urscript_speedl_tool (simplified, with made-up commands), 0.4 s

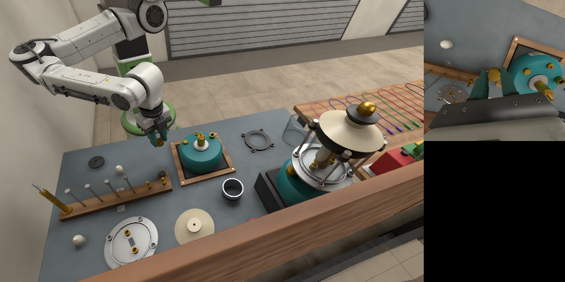R -162 500 447, -1 100 -1, 70 1 72, 28. Base. Camera 637, 3 75 67, 100 -4 0

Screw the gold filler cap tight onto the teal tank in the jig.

speedl(in_tool([-0.070, 0.171, -0.029, -0.01, 0.00, -0.75]), a=5)
rq_move(255)
set_base([0.000, 0.000, 0.000])
